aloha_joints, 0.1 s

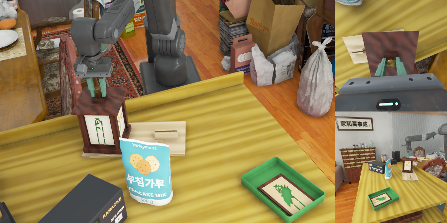R joints 27 31 65 0 85 166, 493 -288 1090, 0 0 -100, -23 -97 0, 25. Torso joints 414. Camera 1731 -189 1906, -80 8 -60, 15 99 -8
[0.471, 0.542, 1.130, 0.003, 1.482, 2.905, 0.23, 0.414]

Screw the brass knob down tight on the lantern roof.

[0.471, 0.543, 1.135, 0.002, 1.475, 2.904, 0.33, 0.414]
